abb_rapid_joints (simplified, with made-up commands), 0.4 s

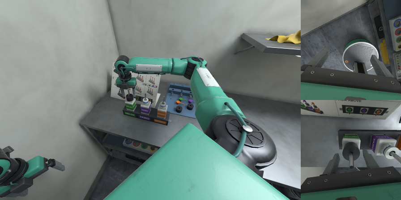R joints 87 49 -85 101 -92 93 97, 593 -262 187, 0 0 -100, -71 -70 0, 62. L joints 54 53 -59 129 74 -103 68, 437 232 119, 0 0 -100, 0 -100 0, 110. Torso joints 671. Base. Head -40 44. Camera 119 -52 625, 55 -46 -70, -64 -77 0
T_ROB_R: MoveAbsJ [87.0,49.2,-84.9,101.4,-91.5,93.2,97.2], v10, fine, tool0;
T_ROB_R: g_MoveTo 62.5;
T_ROB_L: MoveAbsJ [53.7,53.2,-59.0,129.1,73.7,-103.4,68.1], v10, fine, tool0;
T_ROB_L: g_MoveTo 110.0;
Set_torso [670.7];
Set_base [0.0,0.0,0.0];
Set_head [-39.5,44.2];

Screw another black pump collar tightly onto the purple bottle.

T_ROB_R: MoveAbsJ [91.4,49.6,-82.0,101.2,-87.4,98.8,96.9], v150, fine, tool0;
